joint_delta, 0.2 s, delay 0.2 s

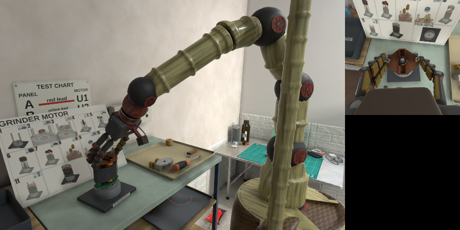R joints -65 0 24 97 -43 40 76, 401 517 149, 57 19 -80, 32 -95 0, 89. Torso joints 64. Camera -244 781 440, 74 -64 -22, -65 -76 0

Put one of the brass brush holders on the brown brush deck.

R499499501501499499502510
